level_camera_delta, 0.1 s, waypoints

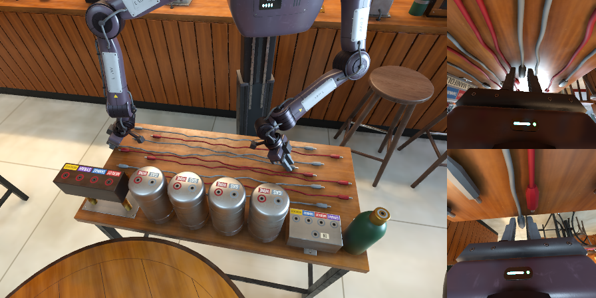R -515 842 724, -56 82 12, -20 0 -98, 24. L 236 839 589, 53 82 -22, 38 1 93, 25. Base. Camera 859, -3 78 63, 100 3 0

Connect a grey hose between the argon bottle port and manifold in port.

R499501500499500500497 L500500501500500500495 B500500500
